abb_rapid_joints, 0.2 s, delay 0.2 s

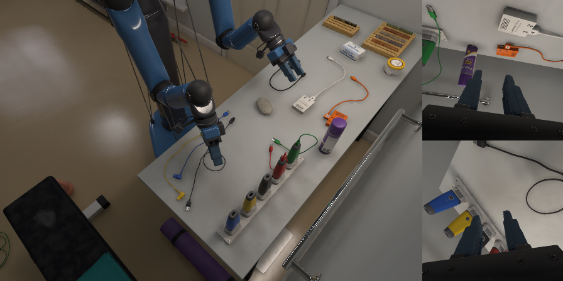R joints 7 18 116 -10 -103 -72, 589 -314 124, 48 -22 -85, -73 43 -53, 36. L joints -16 12 127 -12 -90 10, 584 119 173, 76 0 -65, 0 100 0, 36. Torso joints 648. Camera 914 -629 900, -41 38 -83, 72 69 -4
T_ROB_R: MoveAbsJ [7.0,18.5,115.5,-9.6,-103.1,-72.0], vmax, fine, tool0;
T_ROB_R: g_MoveTo 35.9;
T_ROB_L: MoveAbsJ [-16.1,11.6,127.0,-12.1,-89.9,10.4], vmax, fine, tool0;
T_ROB_L: g_MoveTo 35.9;
Set_torso [647.9];

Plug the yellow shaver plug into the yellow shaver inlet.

T_ROB_R: MoveAbsJ [6.0,21.1,110.3,-21.1,-107.6,-85.7], vmax, fine, tool0;
